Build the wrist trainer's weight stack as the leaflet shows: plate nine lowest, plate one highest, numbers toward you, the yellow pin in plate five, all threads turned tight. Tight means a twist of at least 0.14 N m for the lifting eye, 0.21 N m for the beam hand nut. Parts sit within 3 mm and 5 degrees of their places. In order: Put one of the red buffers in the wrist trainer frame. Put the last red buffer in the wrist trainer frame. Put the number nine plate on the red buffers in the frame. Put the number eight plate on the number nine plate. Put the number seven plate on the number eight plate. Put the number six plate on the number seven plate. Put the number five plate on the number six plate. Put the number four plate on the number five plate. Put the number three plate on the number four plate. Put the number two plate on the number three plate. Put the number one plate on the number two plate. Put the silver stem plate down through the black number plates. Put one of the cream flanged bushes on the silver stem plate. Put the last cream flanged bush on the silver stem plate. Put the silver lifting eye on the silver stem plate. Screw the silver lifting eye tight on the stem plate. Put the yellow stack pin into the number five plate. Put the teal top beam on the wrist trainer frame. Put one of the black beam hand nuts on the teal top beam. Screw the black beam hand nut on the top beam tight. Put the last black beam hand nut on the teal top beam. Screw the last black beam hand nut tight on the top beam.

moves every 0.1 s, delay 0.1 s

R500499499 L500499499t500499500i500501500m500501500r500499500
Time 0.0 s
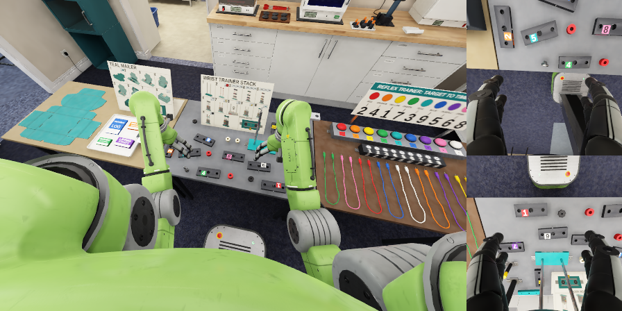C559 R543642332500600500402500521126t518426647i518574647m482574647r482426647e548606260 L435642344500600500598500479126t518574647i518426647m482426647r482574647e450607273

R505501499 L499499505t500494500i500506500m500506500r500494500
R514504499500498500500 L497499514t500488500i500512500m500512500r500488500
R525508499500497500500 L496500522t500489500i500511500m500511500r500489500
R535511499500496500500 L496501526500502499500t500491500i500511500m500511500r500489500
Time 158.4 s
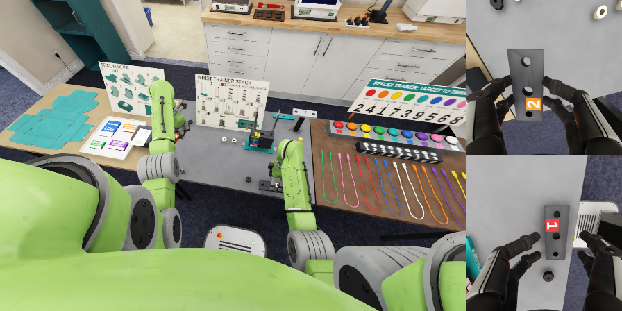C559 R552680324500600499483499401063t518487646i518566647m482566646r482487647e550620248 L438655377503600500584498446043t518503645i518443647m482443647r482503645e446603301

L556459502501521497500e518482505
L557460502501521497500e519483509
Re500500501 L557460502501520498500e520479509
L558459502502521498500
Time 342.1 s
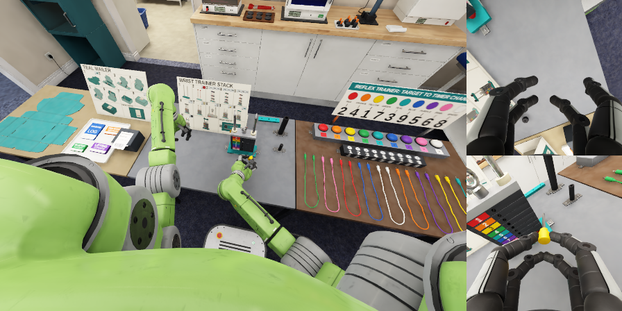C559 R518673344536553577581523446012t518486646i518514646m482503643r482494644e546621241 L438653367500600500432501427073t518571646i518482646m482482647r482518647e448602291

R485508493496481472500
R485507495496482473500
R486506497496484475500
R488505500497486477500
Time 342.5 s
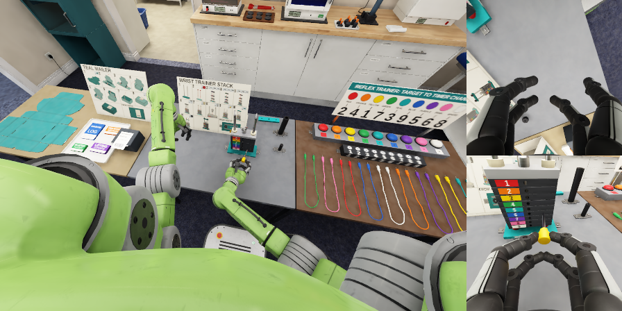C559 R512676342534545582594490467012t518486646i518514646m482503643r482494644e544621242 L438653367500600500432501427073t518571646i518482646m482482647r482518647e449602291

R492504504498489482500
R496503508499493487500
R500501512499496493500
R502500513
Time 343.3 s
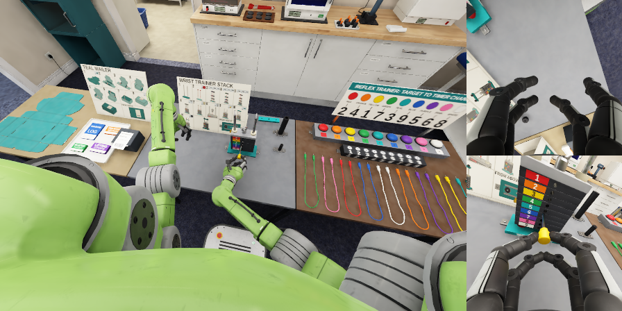C559 R509677348533540586592465481012t518486646i518514646m482503643r482494644e540622246 L438653366500600500432501427073t518571646i518482646m482482647r482518647e449602291

hold
R502499502501501501500
R504500504
R504500503501501500500
hold
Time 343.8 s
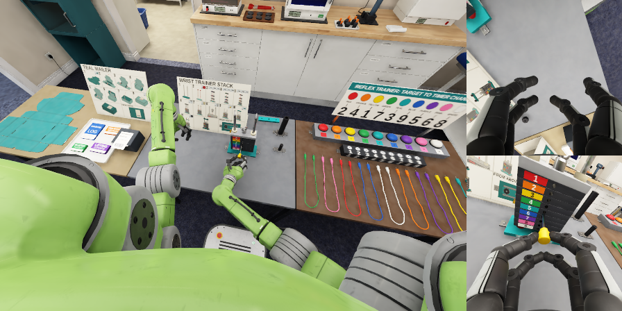C559 R510677349533540586592466480012t518486646i518514646m482503643r482494644e540621246 L438653367500600500432501427073t518571646i518482646m482482647r482518647e449602291

hold
R500499499
hold
R501499501
R501499504500500501500
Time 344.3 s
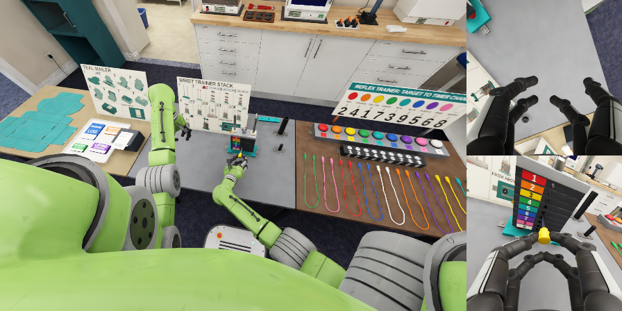C559 R511677350534539586592466479012t518486646i518514646m482503643r482494644e540622247 L438653366500600500432501427073t518571646i518482646m482482647r482518647e449602291

R502499505
R502499505
R502499504
R501499505
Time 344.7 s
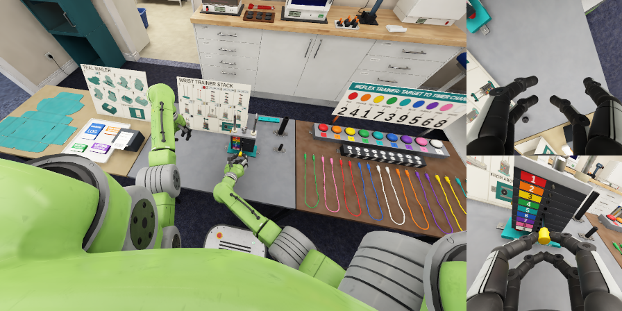C559 R511677352534539586592466479012t518486646i518514646m482503643r482494644e539622248 L438653366500600500432501427073t518571646i518482646m482482647r482518647e449602291

R502499505
R502499505
R502500504
R501500504
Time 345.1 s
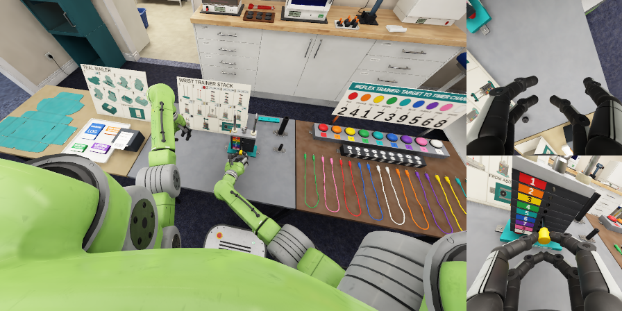C559 R512677355534539586592467479012t518486646i518514646m482503643r482494644e539622249 L438653366500600500432501427073t518571646i518482646m482482647r482518647e449602291

R502500504
R502499505
R502499505
R501499505
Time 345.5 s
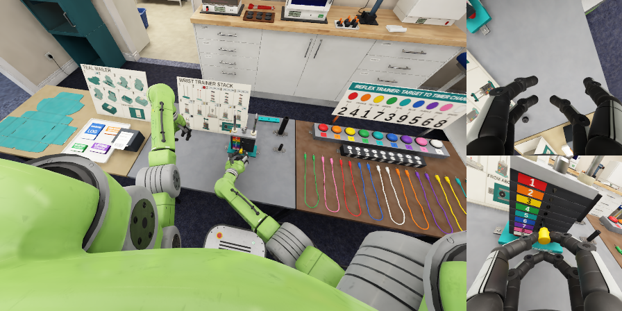C559 R512677357534539586592466479012t518486646i518514646m482503643r482494644e538622250 L438653366500600500432501427073t518571646i518482646m482482647r482518647e449602291

R501499504t500529483
R502499505
R502499505
R502499505
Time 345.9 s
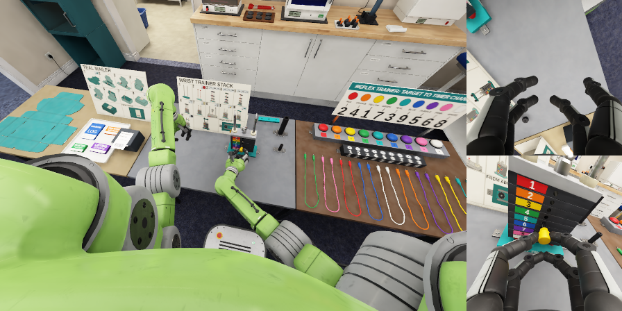C559 R513677359534539586592466479012t518486646i518514646m482503643r482494644e537622251 L438653366500600500432501427073t518571646i518482646m482482647r482518647e449602291

R502499504
R502499504
R501499505
R501499505
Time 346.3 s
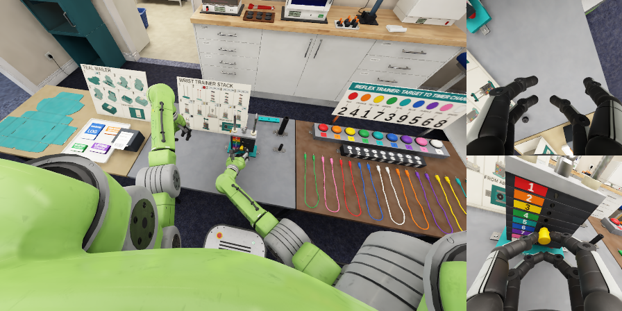C559 R513677361534539586592466479012t518486646i518514646m482503643r482494644e537622253 L438653366500600500432501427073t518571646i518482646m482482647r482518647e449602291

R502500504
R502500504
R502499505
R502499505
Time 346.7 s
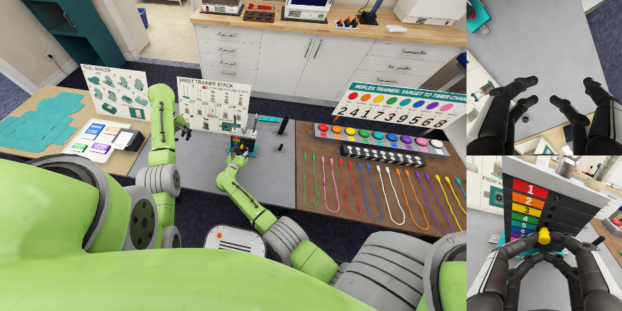C559 R513677364534539586592466479012t518486645i518515646m482503643r482494644e536622254 L438653366500600500432501427073t518571646i518482646m482482647r482518647e449602291

R501499499
hold
R500500500
hold
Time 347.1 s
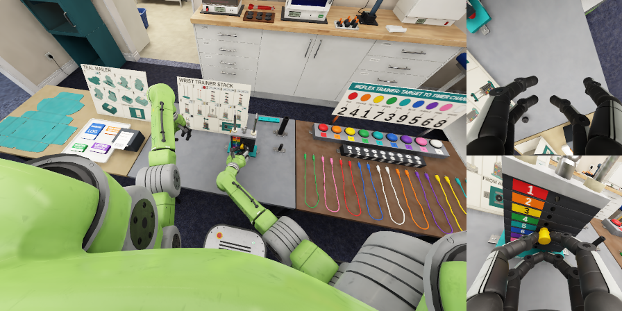C559 R514677364534539586592467479012t518486645i518515646m482503643r482494644e536622254 L438653367501600500432501427073t518571646i518482646m482482647r482518647e449602291

hold
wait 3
R501499501
R501499502
R501499503
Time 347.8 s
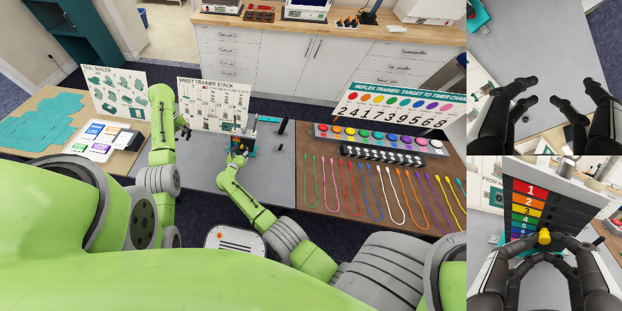C559 R513677364534539586592467479012t518487645i518515646m482503643r482494644e536622255 L438653367500600500432501427073t518571646i518482646m482482647r482518647e449602291

R501499504
hold
R501499504
hold
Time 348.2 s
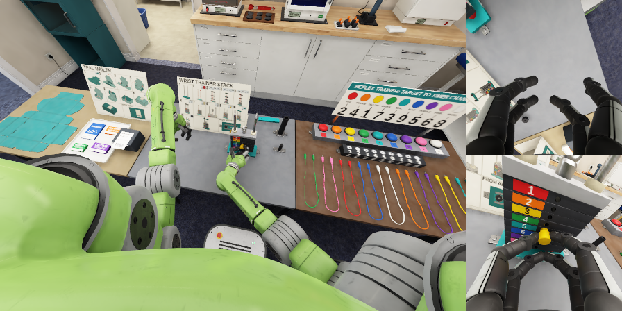C559 R514677365534539586592466479012t518487645i518515646m482503643r482494644e536622255 L438653367501600500432501427073t518571646i518482646m482482647r482518647e449603292

hold
R501500500
hold
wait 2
R501499499
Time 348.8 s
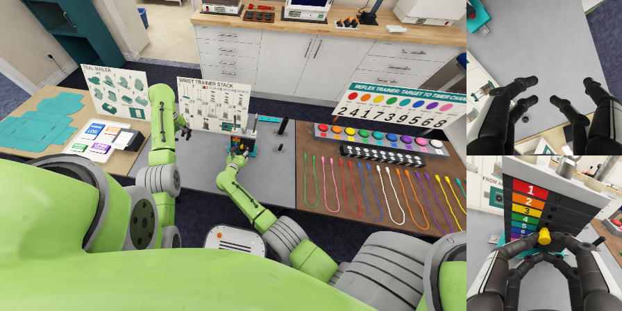C559 R513677364534539586592467479012t518487645i518515646m482503643r482494644e536622255 L438653367500600500432501427073t518571646i518482646m482482647r482518647e449602291

hold
Rm500469477r500531478
Rm500470477r500530478
Rt500528484
R501499499m500471477r500529478
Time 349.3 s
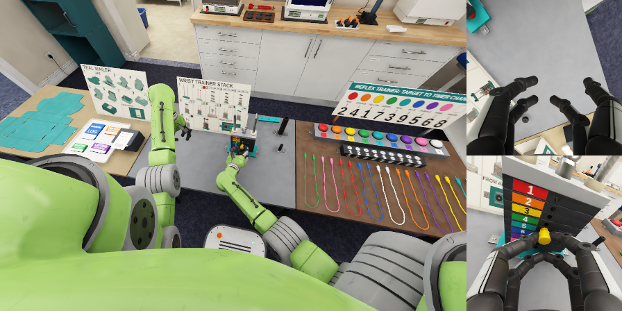C559 R514677364534539586592466479012t518486645i518515646m482503643r482494643e536622254 L438653367500600500432501427073t518571646i518482646m482482647r482518647e449602291

Rm500472477
Rm500473478r500528478
Rm500474479r500527479
Rt500519491i500472486m500484488r500516488 L501497499
Rt500505499i500493498m500501499r500499499 L501489499e500498502
Rt500499500i500501500m500507501r500493502 L501483499e500497503
Rt500499500i500501500m500508502r500492502 L501481499e499496503
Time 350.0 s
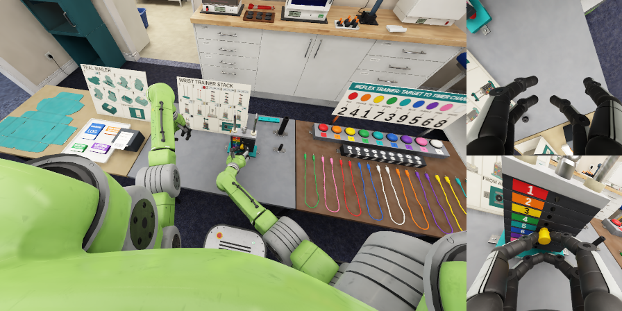C559 R514677364534539586592466479015t518485646i518516647m482505641r482492641e536622254 L438650366500600501432501427073t518571646i518482646m482482647r482518647e449602291

R500499498t500499499i500501499m500507501r500493501 L501484499e499496503
R499499492t500498500i500502500m500504501r500496501 L500490499e499498503
R497496484t500493500i500507500m500510502r500492502
R497491478t500487500i500512500m500517503r500486503
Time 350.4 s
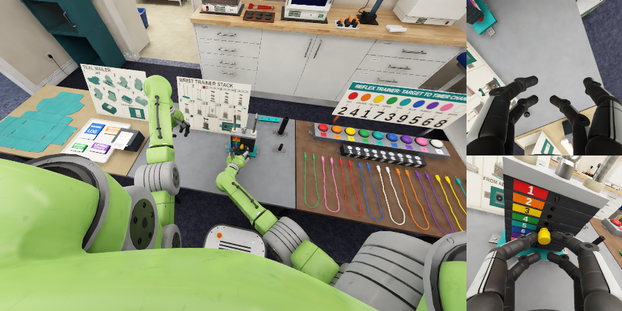C559 R513677363534539586592467479019t518483646i518518646m482512642r482485643e536622253 L438645366500600501432501427073t518571646i518482646m482482647r482518647e448601292

R497485477t500488500i500512500m500518503r500484503 L501499498
R498481478500501501500m500512502
R499478482501502504500
R502480488501504509500i500501500m500502501
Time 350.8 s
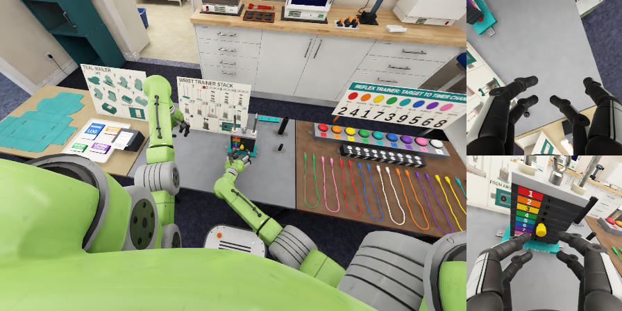C559 R511672354533540586592467479044t518470646i518530647m482530646r482470646e540620247 L438645366501600500432501427073t518571646i518482646m482482647r482518647e448601292

R506482495501507515500
R511483501502511522500
R514484505503514526500
R516485506503515529500r500501500
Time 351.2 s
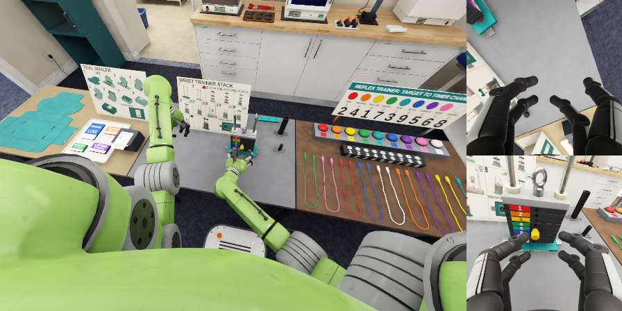C559 R513664351532545583595487470046t518469646i518531647m482532647r482468646e543618244 L438645366501600500432501427073t518571646i518482646m482482647r482518647e448601292

R515485506502516530500m500499500
R515485506502517529500
R515486505502518528500
R515486504502519528500
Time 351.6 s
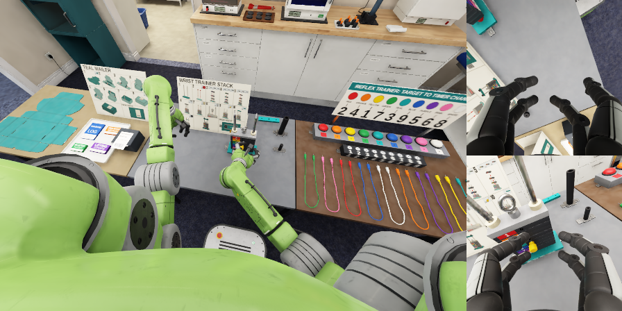C559 R519659354530555578583526450046t518469646i518531647m482532647r482469646e545617243 L437645366500600500432501427073t518571646i518482646m482482647r482518647e448601292

R515487504502519528500
R515487504502520527500
R516489503502521526500
R515489503501522526500
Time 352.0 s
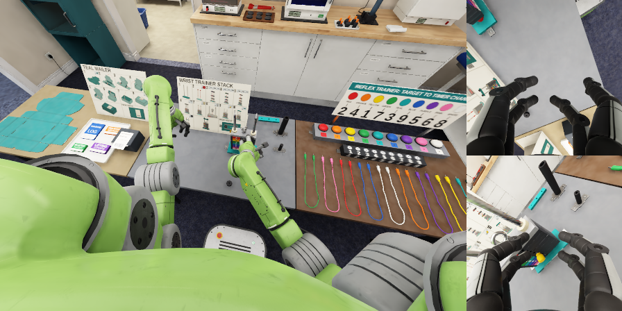C559 R525654356527564572550555433046t518469646i518531647m482531647r482469646e546616243 L438645366500600500432501427073t518571646i518482646m482482647r482518647e448601292

R515490503501522525500e499496507
R515490504501523525500e499495508
R516492504500523524500e499496510
R516492504500524523500e499497512
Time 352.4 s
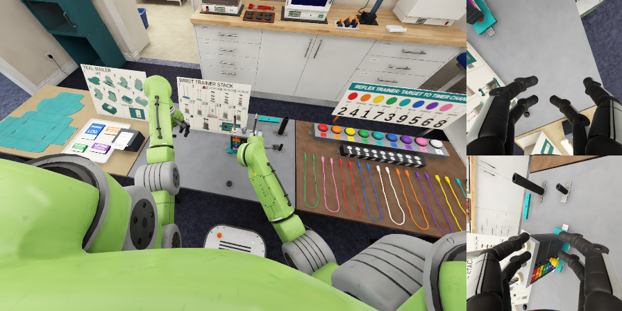C559 R532650357523572565497567426046t518469646i518531647m482531647r482469646e546615246 L437646366500600500432501427073t518571646i518482646m482482647r482518647e448601292

R515493504500525522500
R515493505499526522500
R515494505499526522500
R516493505499526521500
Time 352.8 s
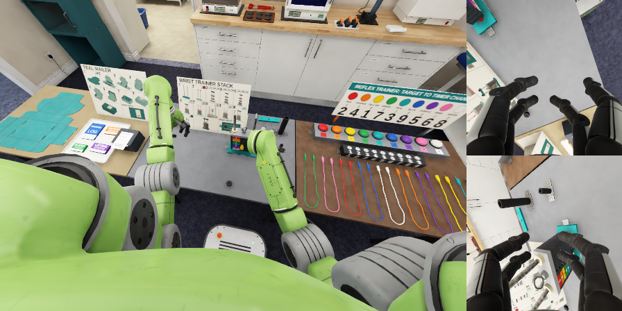C559 R538648359521580557451559435046t518469646i518531647m482531647r482469646e546614252 L437645366500600500432501427073t518571646i518482646m482482647r482518647e448601292

R516493505499527520500
R516493505498528519500
R515494505498528518500
R515494506498528518500
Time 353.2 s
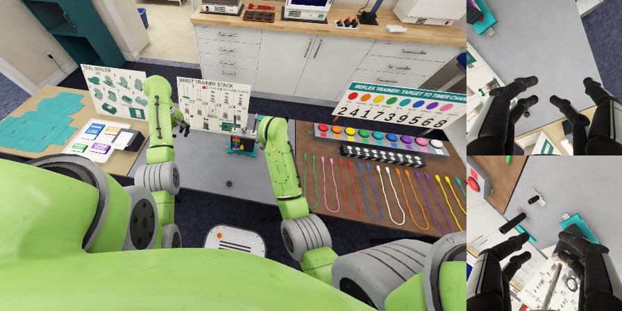C559 R544646361518585549420541457046t518469646i518531647m482531647r482469646e546613257 L437645366500600500432501427073t518571646i518482646m482482647r482518647e448601292

R515495506497529517500
R516494505497529516500
R516494505497530515500
R516494505497530515500e505490521
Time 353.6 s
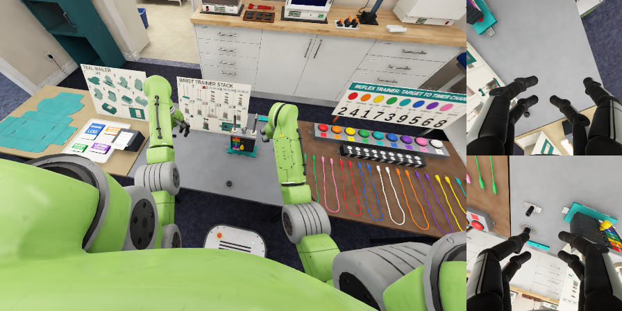C559 R550644364514591540402518494046t518469646i518531647m482531647r482469646e547610265 L437645366500600500432501427073t518571646i518482646m482482647r482518647e448601292

R515494506497530514500e506489522
R516495505496531513500e506489522
R515495505496531512500e506490523
R516494506496531511500e507489523
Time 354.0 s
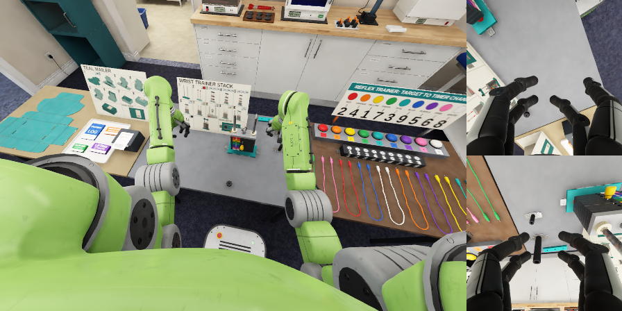C559 R556642366511595530407499537046t518469646i518531647m482531647r482469646e550607274 L437646366500600500432501427073t518571646i518482646m482482647r482518647e448601292

R516494506496532510500e508489523
R515494505495532510500e508488523
R515495505495532509500e509488523
R515494505495532508500e509487523
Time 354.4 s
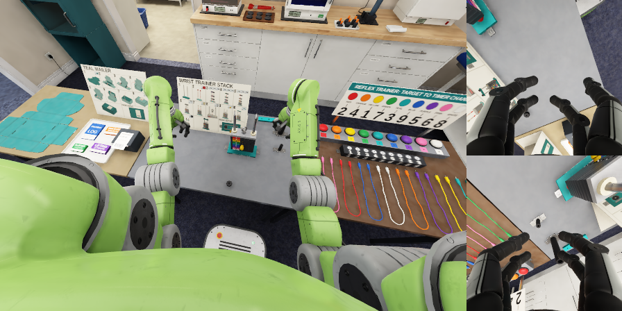C559 R562640368507598519434490574046t518469646i518531647m482531647r482469646e553602282 L437646366500600500432501427073t518571646i518482646m482482647r482518647e448601291

R516495505494532507500e509487523
R516495505494532506500e510486523
R515495505494531505500e510485521
R513495505495528503500
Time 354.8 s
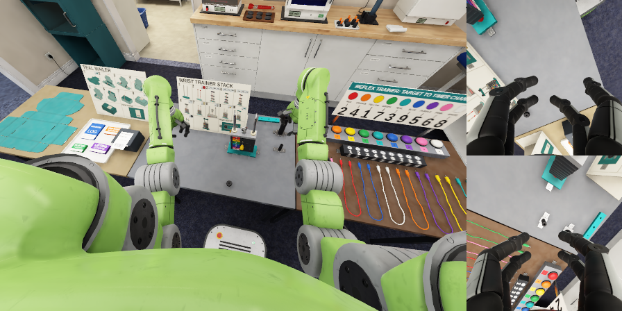C559 R568638371503600508475493597046t518469646i518531647m482531647r482469646e557596291 L437645366500600501432501427073t518571646i518482646m482482647r482518647e448601291

R511495503496524502500
R508496502497518502500
R505497501498512501500
hold
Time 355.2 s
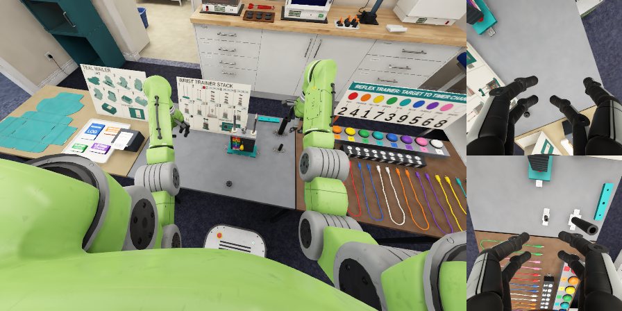C559 R573637372500600501510499599046t518469646i518531647m482531647r482469646e560592297 L437646366500600500432501427073t518571646i518482646m482482647r482518647e448601291

hold
R501499498500500500500
hold
hold
